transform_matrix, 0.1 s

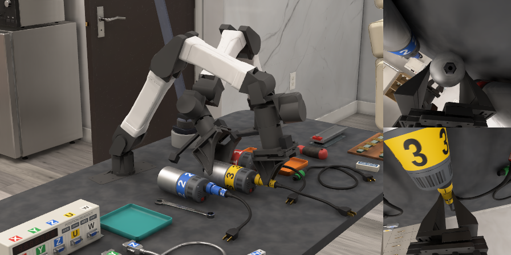R 454 -135 48, 24 10 -97, -12 99 7, 20. L 301 -167 33, 80 -16 -58, -10 92 -39, 65. Camera 1443 -1304 661, -70 65 -30, 68 74 -1
right matrix: -0.964 -0.120 0.238 0.454 -0.100 0.990 0.097 -0.135 -0.248 0.069 -0.966 0.048; gripper: 0.020
left matrix: -0.590 -0.096 0.801 0.301 -0.368 0.916 -0.161 -0.167 -0.718 -0.390 -0.576 0.033; gripper: 0.065

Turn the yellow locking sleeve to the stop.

right matrix: -0.964 -0.121 0.239 0.454 -0.101 0.990 0.095 -0.135 -0.248 0.067 -0.966 0.048; gripper: 0.036
left matrix: -0.590 -0.095 0.802 0.302 -0.369 0.915 -0.163 -0.167 -0.718 -0.392 -0.575 0.033; gripper: 0.075
